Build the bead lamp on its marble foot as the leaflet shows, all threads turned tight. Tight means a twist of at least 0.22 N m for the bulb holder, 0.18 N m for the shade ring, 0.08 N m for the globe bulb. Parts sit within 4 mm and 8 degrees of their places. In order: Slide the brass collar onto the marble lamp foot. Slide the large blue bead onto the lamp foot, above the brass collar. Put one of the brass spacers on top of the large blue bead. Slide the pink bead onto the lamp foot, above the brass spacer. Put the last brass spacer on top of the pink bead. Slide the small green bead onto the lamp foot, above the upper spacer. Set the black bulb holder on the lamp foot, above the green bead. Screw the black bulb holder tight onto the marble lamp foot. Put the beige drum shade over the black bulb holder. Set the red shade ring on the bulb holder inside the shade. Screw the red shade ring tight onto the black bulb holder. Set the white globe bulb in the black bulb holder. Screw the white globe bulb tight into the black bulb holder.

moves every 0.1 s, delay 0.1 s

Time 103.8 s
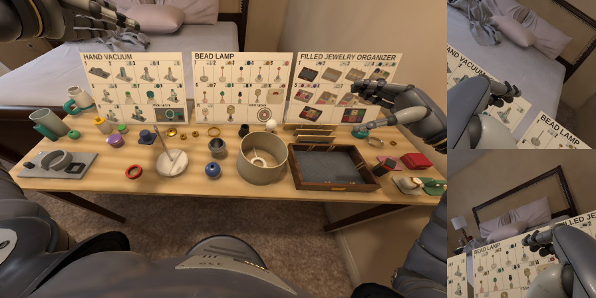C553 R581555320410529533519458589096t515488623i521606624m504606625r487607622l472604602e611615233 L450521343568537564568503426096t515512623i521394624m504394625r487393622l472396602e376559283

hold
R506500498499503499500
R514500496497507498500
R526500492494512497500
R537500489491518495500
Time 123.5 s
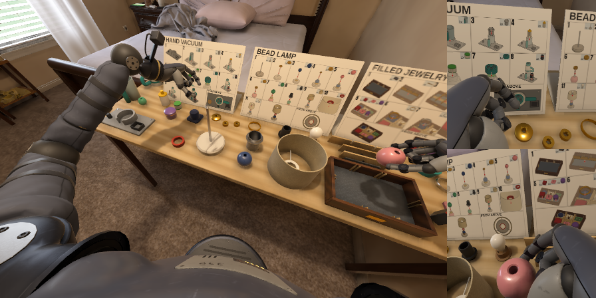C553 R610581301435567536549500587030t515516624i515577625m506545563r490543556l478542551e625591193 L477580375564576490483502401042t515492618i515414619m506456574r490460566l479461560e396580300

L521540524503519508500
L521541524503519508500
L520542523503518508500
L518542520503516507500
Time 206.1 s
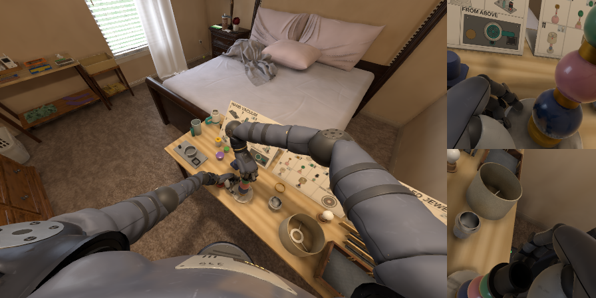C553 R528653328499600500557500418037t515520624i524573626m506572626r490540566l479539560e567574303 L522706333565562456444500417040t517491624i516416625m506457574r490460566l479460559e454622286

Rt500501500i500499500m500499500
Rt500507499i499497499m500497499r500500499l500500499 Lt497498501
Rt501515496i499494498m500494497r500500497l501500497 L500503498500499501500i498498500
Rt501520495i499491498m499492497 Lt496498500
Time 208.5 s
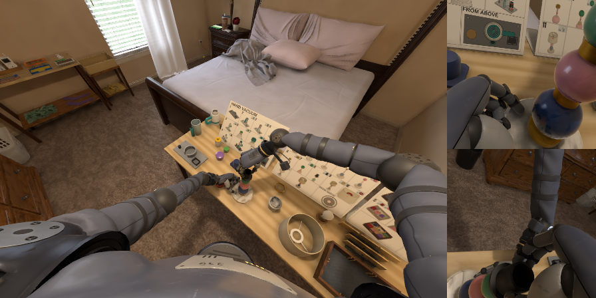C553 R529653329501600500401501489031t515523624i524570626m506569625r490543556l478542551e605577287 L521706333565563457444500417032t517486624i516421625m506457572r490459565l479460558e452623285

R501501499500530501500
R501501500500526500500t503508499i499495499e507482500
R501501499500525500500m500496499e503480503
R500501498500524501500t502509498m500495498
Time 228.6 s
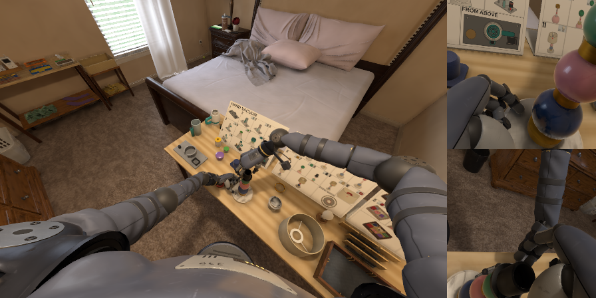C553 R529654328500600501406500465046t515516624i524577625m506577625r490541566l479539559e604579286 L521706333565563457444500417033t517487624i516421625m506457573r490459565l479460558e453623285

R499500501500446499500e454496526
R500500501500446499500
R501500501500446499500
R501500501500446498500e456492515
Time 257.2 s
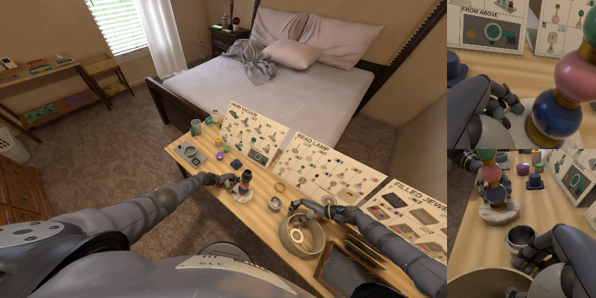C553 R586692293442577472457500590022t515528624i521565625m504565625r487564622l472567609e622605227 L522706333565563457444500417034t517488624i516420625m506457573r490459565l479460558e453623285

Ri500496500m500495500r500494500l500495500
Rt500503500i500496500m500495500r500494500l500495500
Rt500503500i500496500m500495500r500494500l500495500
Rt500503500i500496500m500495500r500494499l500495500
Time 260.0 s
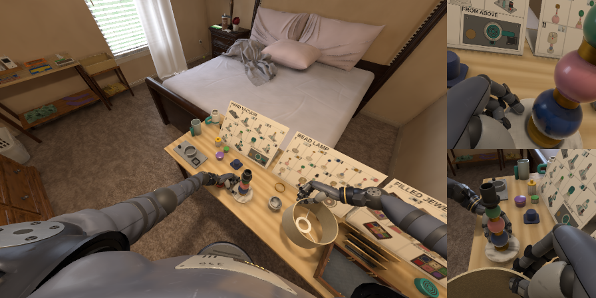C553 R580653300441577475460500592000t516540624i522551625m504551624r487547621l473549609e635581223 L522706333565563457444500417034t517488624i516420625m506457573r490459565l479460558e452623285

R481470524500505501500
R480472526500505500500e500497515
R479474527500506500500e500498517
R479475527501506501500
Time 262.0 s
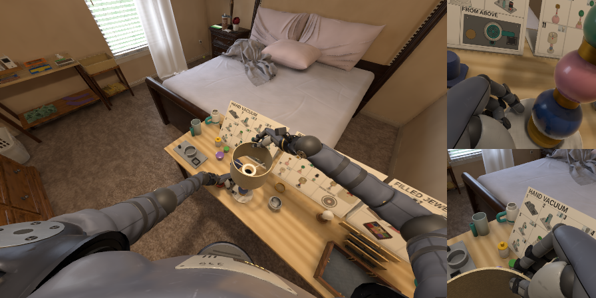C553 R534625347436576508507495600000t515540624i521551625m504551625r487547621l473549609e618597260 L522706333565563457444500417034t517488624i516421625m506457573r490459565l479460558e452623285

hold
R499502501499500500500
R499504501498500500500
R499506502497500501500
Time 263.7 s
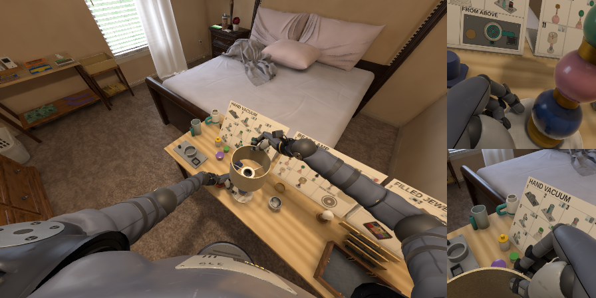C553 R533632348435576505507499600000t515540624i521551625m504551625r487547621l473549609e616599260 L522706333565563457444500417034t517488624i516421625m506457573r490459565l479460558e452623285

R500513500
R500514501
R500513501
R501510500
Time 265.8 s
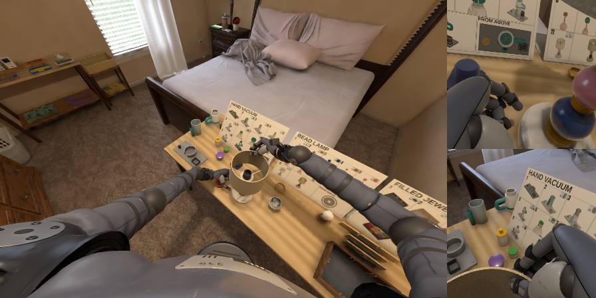C553 R533640348435576505507499600000t515540624i521551625m504551625r487547621l473549609e614602258 L514702338564563457444500417039t515490624i515416625m506457574r490459566l479461559e443623285

Li500499501m500500501
Lt500505501i502494501m499499511
Lt500513501i505490501m499488532
Lt501516500i506483499m499459546
Lt500515498i506488499m501446538
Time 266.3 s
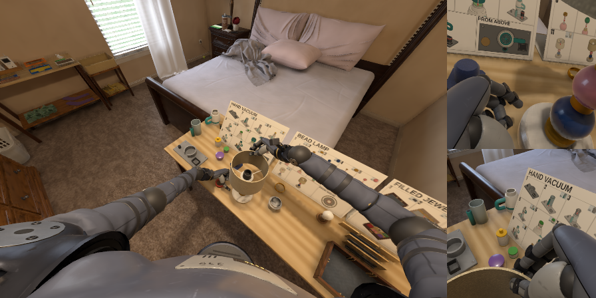C553 R533640348435576505507499600000t515540624i521551625m504551625r487547621l473549609e614602259 L514702338564563457444500417049t515497625i517409626m505455589r490459566l479461559e443623285

Lt500509498i504492499m501456517
Li502496499m501477502
Lm501488499
hold
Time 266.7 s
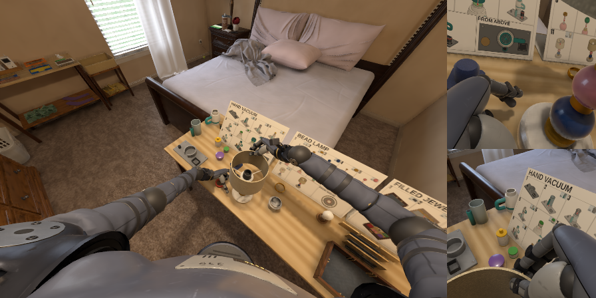C553 R533640348435576505507499600000t515540624i521551625m504551625r487547621l473549609e614602259 L514702338564563457444500417096t515512623i523396625m506401626r490459566l479461559e443623285

Rt500515495i499490496m500497499r501498499 L497499501502501503500t500493501i500509501m500510500e488499501
Rt500499500i500499500m500499500r500499500 L492498501506502509500t500489501i500512501m500511500
R500496500t500499500i500502500m500502500r500502500l500502500 L488496502509502515500t500485501i500513501m500511500
R499490500t500498500i500503500m500503500r500504500l500503500 L486493501512503518500t500496501i501500500m500499500
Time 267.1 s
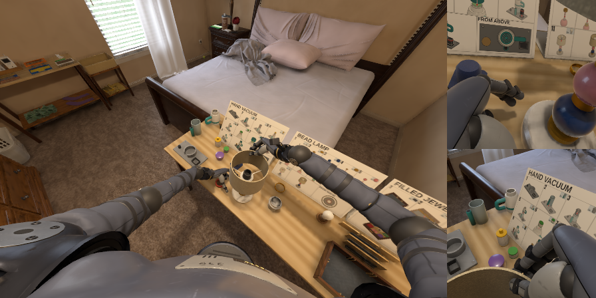C553 R533640348435576505507499600000t515539624i520552626m503551625r487547622l473549609e614601259 L512701338560569458443500418086t515505624i523403626m506404626r490459566l479461559e437622285

R499481500t500498500i500506501m500505500r500505500l500504500 L484492501513504518500t500490501i500504501m500505500r500500499l500499499
R500472500t500494499i500509500m500509500r500513501l500512500 L482493502513506517500t500497500i500503500r500500501l500500501
R507472497499502501500t501490499i500510499m500511500r500517501l500516500 L483496504512506516500t500500499i500502499r500500501l500500501
R518483490498506503500r500512500l498512500 L486498504511504515500t500501499i500501499
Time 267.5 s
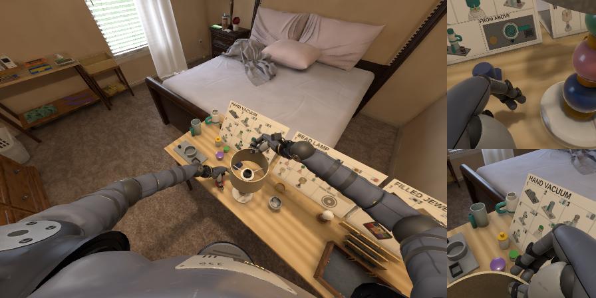C553 R533632348435576505507499600008t514534624i521558626m504557625r487554622l473554609e616599260 L505699339536588470438499421070t515494625i524409626m506410626r490459565l479461559e422614290

R527491485497509504500t501496501l500507500 L490499503511503513500t500498500i500499500m500502500
R532498480498512504500t500501501e519493468 L492500503512501513500t500499500i500502500m500500499
R535503477500515503500e518495461 L492503503513499514500
R538507475501517503500e516497455 L492506504513498513500m500499500e504520478
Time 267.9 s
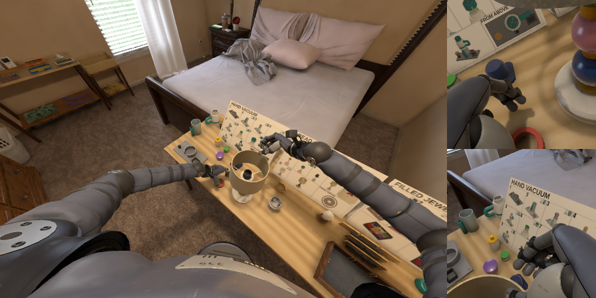C553 R543628342433573511520503598023t515527624i521565625m503565625r487566622l472567609e623596250 L499700341515598485435499424069t515495625i524409626m506412625r490459566l479461560e418611292

R541509473503517504500e515495451 L494511503510498510500e508518481
R543510473504514504500 L497511502506499506500e508512488
R542509473504510505500 L499506501503499503500
R536507477503507504500 L499502501
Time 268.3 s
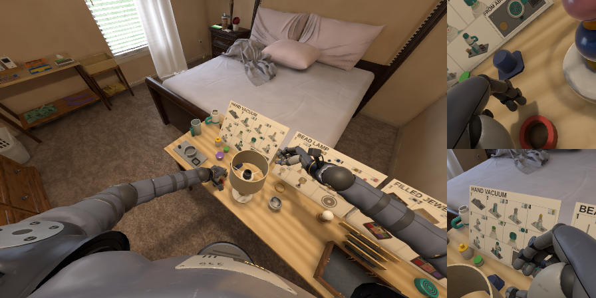C553 R561631332434569530543501590022t515528625i521565625m503565625r487566622l473568609e630593230 L496703343501600499437500423069t515495625i524411625m506411625r490459566l479461560e421618285

R525505484502505503500
R514503491501504502500
R506502496
hold
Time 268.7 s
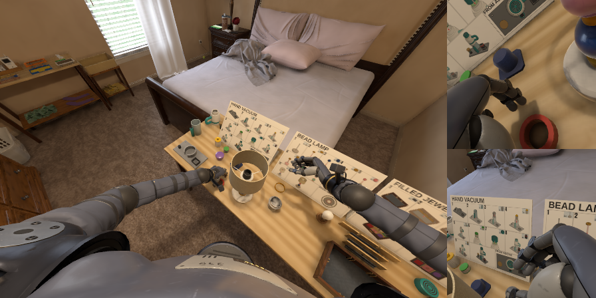C553 R573633325434564539550500586022t515529625i521565625m503565625r487566622l473568609e633587217 L495704343500600500437500422069t515495625i524411625m506411625r490459566l479461560e421618285

hold
hold
L500506499
L500512499
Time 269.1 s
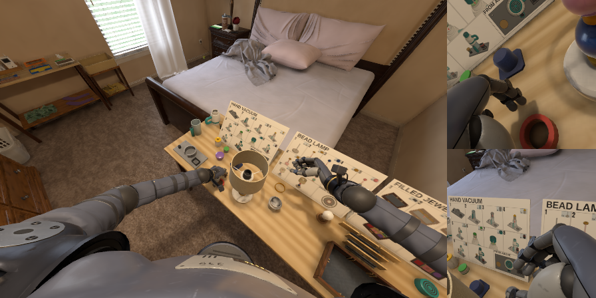C553 R574633324434564539551500586022t515529625i521565625m503565625r487566622l473568609e633587217 L495704343500600500437500422069t515495625i524411625m506411625r490459566l479461560e421618284

L500514500
L501513500
L500511500
L500508500
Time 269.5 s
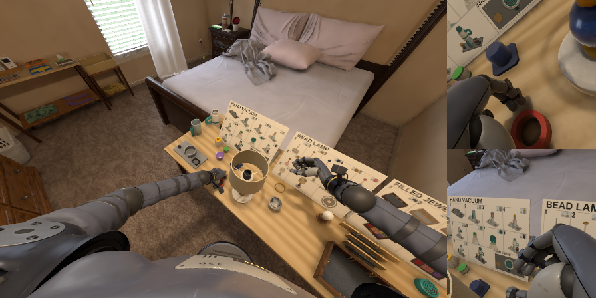C553 R574633324434564539551500586022t515529625i521565625m503565625r487566622l473568609e633587216 L495710343500600500437500422069t515495625i524411625m506411625r490459566l479461560e425620284

L500504500
hold
hold
Lt500497500i500504500m500504500
Lt500489500i500512500m500512500
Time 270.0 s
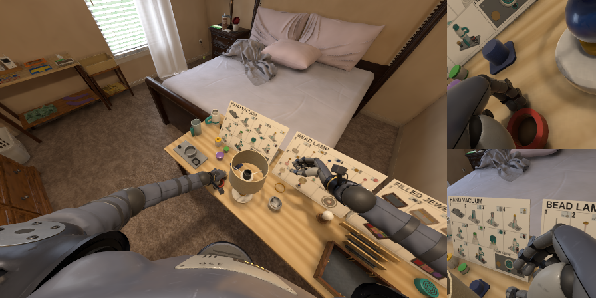C553 R574633324434564539551500586022t515529625i521565625m503565625r487566622l473568609e633587217 L496712343500600500437500422069t515495625i524411625m506411625r490459566l479461560e426620284

Lt500489500m500512500
Lt500491500i500505500m500505500
Lt500501500
Lt500493499i500503500m500504499r500500498l500500499
Lt501486498i499508499m500508498r500500497l501500497
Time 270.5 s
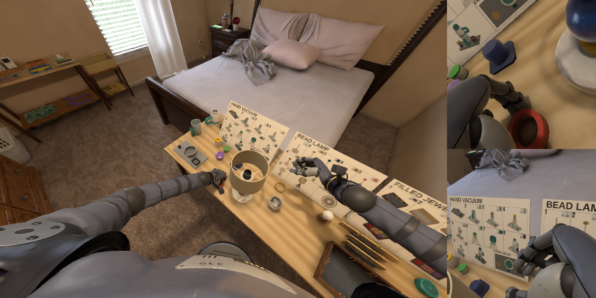C553 R574633324434564539551500586022t515529625i521565625m503565625r487566622l473568609e633587217 L495712343500600500437500422052t515488625i524421625m506420626r490459566l479461560e426620284

Lt501480497i499510499m500510498
Lr500500497l501499497
Lt501479496i499512498m500512497r500500497l501500497
Ll500500498
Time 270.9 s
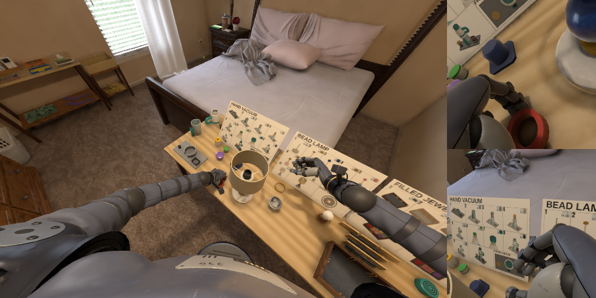C553 R573633324434564539551500586022t515529625i521565625m503565625r487566622l473568609e633587217 L495712343500600500437500422049t515486624i524423625m506421625r490460563l479460556e426620284

Lt501480497r500500497l500500498
Li499510499m500511498l500500498
L500499500t501481497r500500497l500499498
L500493500t501482497i499509499m500510498l500499498
L500486500t501483498r499499498
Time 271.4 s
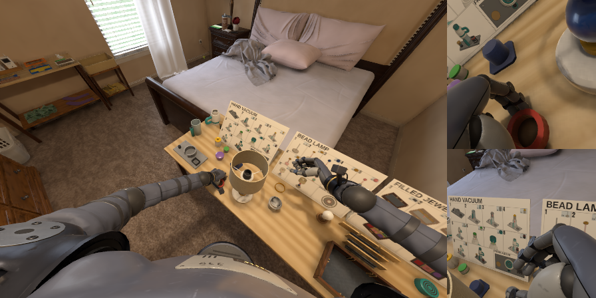C553 R574633324434564539551500586022t515529625i521565625m503565625r487566622l473568609e633587217 L495711343500600500437500422049t515486624i524423626m506422625r491460559l479460553e426620284

L500475500t501484498i499508499m500509498l500499499
L500466500t501485498i499507499m500508498l500499499
L499456500500501500500t501486498r500499499
L499450499l500499499e476482509
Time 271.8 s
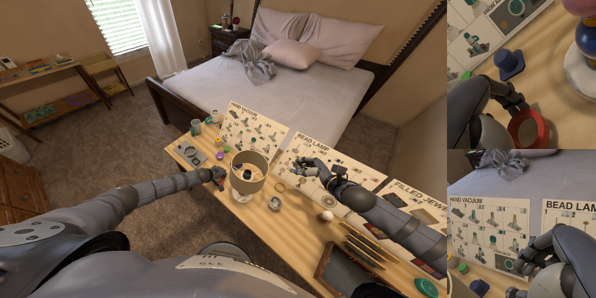C553 R573633324434564539551500586022t515529625i521565625m503565625r487566622l473568609e633587217 L495701343500600500437500422049t515487624i524423626m507422625r490459557l478459552e420618284

L499446499r500499499
L500446499499501500500t501485498r500498499
L500446498499502500500
L500446498t501483498
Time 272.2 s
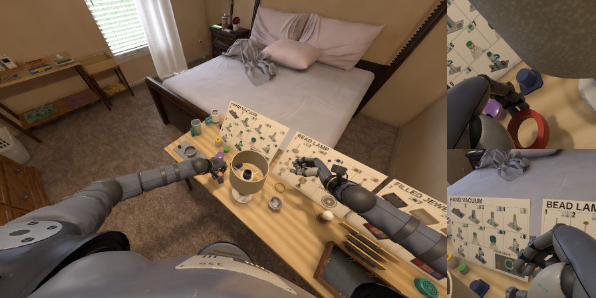C553 R574633324434564539551500586022t515529625i521565625m503565625r487566622l473568609e633587217 L495679343500600500436500423049t515487624i524423625m507422625r490458556l478458551e410611287

L499446498500502500500
L499446496500503500500e488478513
L499446495499503500500
L500447494499503500500
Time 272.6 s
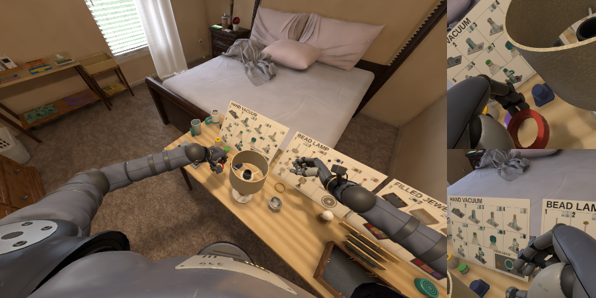C553 R573633324434564539551500586022t515529625i521565625m503565625r487566622l473568609e633587217 L495655342500600501434501425049t515487624i524423625m507422625r490457556l478458551e404602292

L502447492500503500500
L506449490
L517455487499497501500t502484498
L530465484499492501500
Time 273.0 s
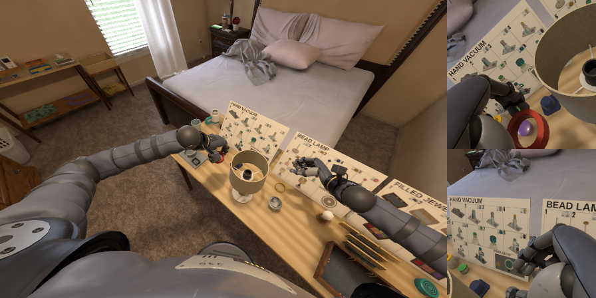C553 R574633324434564539551500586022t515529625i521565625m503565625r487566622l473568609e633587217 L496632338500600501431501427049t515487624i524423625m507422625r490457556l478458551e402595296

L543482485500487500500e547508523
L550498486500485500500
L551511488500490500500
L547521490
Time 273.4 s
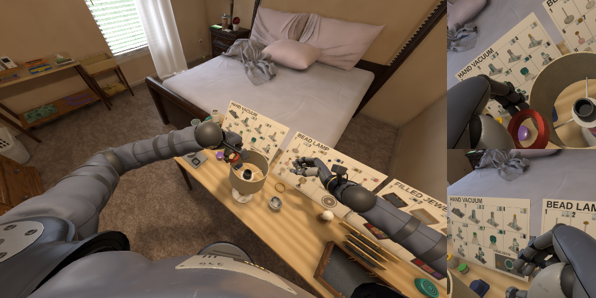C553 R574633324434564539551500586022t515529625i521565625m503565625r487566622l473568609e633587217 L512623332500600500445500417049t516487624i524423625m507422625r490457556l478458551e421597305

R499499500 L534533492500501500500
L521539495500504500500
L510534498
L503524499e498506494
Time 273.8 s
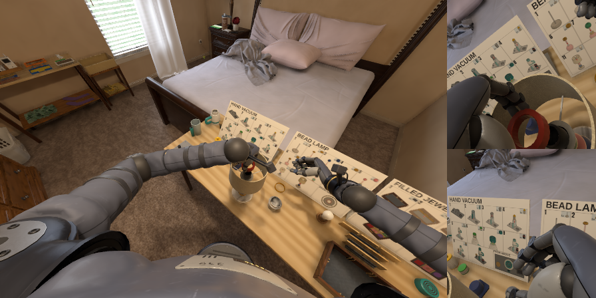C553 R573633324434564539551500586022t515529625i521565625m503565625r487566622l473568609e633586217 L528636328499600500445500416049t516487624i524423625m507422625r490457556l478458551e435604304

L500513499
hold
hold
hold
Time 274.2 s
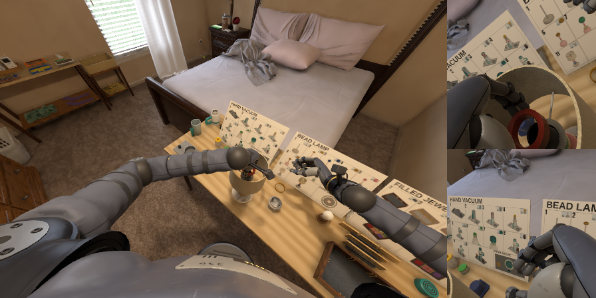C553 R573633324434564539551500586022t515529625i521565625m503565625r487566622l473568609e633587217 L529643328500600500444500417049t516487624i524423625m507422625r490457556l478458551e435606303

L500504501
L499509502
L499511501
L500510501
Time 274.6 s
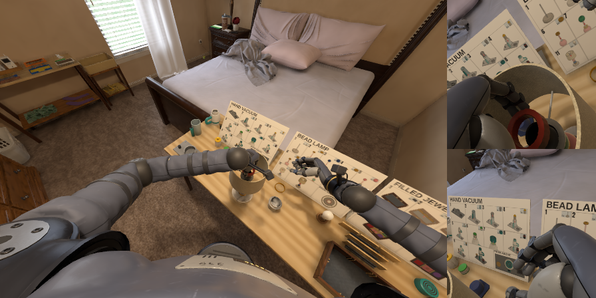C553 R573633324434564539551500586022t515529625i521565625m503565625r487566622l473568609e633587217 L529645328500600500444500417049t516487624i524423625m507422625r490457556l478458551e435607302

L500508500t500484498i499508499
L500507500
L500508500
L500508500
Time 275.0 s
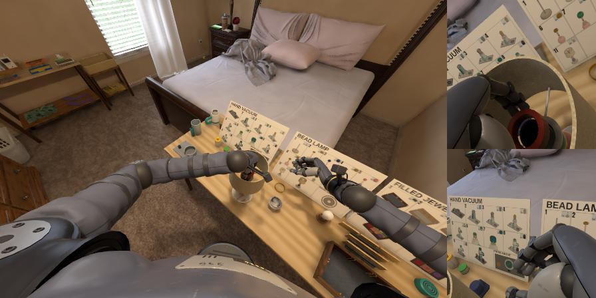C553 R573633324434564539551500586022t515529625i521565625m503565625r487566622l473568609e633587217 L529648329500600500444500417049t515487624i524423626m507422625r490457556l478458551e435608301

L500509500
L500510500
L500510500
L500508500
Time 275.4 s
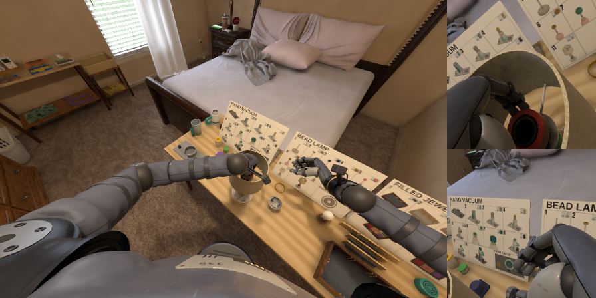C553 R573633324434564539551500586022t515529625i521565625m503565625r487566622l473568609e633587217 L529653329500600500444500417049t515487624i524423626m507422625r490457556l478458551e435610300

L500505500
hold
hold
hold
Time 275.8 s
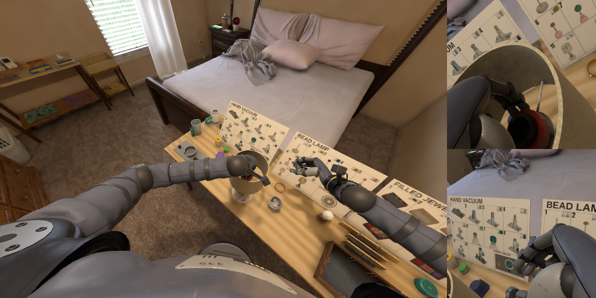C553 R574633324434564539551500586022t515529625i521565625m503565625r487566622l473568609e633587217 L529655329500600500444500417049t515487624i524424625m507423625r490457556l478458551e435610299

Rt500499500i500503501
Rt500490502i500512503m501493496r501495497l500499500
Rt500476502i498524502m502480476r502481484l503487494
Rt500467499i495533498m502478459r503474465l506475480
Rt500470496i495526496m502489463r502480456l506474462
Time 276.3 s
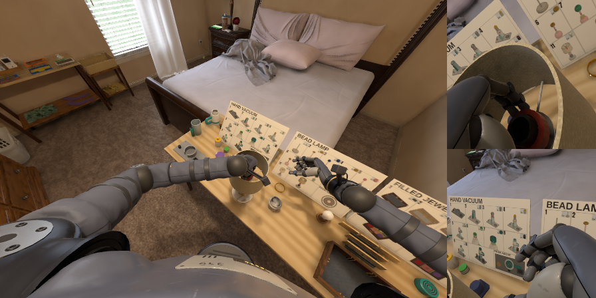C553 R574633324434564539551500586039t515512627i519583628m505549609r489552611l475559606e633587217 L529655329500600500444500417049t515487624i524424625m507423625r490457556l478458551e435610299

Ri497516496m501499477r501495467l503486458
Rm500500489r500501481l500497473
Rm500500494r500501494l500501489
Rr500500498
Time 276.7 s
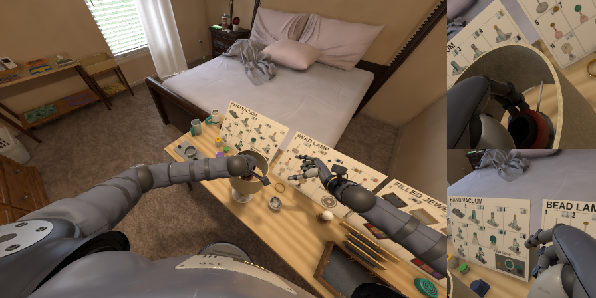C553 R574633324434564539551500586070t515489623i516605623m506543576r490540569l479539561e633587217 L529655329500600500444500417049t515487624i524424625m507423625r490457556l478458551e435610299

Rr500500498
R499502500t500510502i499491502l500500499 L500501501500502500500
R496508499500502500500t500518502i499481502 L500501500500512500500
R492516496499504499500 L500502500500524500500e485484512
R487526491497507499500t500512500i500489500 L500502500500537500500
